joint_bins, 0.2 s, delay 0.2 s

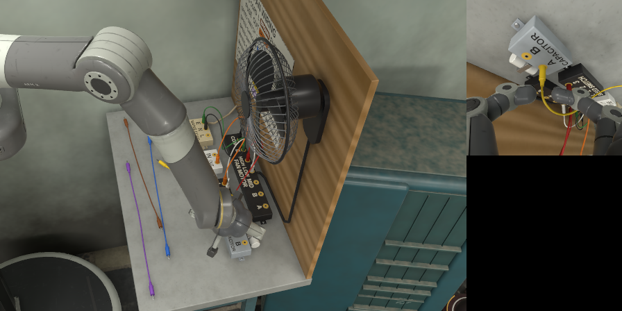R joints 42 67 6 93 57 34 122, 617 -233 76, 43 34 -84, -62 78 -1, 19, tips 0 -22 157, 30 124 157, 0 20 160, -30 123 159. Torso joints 958. Base. Camera 222 -960 1211, 30 61 -73, 93 -37 7

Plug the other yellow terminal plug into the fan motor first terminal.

128 112 137 150 133 116 127 32 128 128 128 128 128 128 128 128 128 128 128 128 128 128 128 128
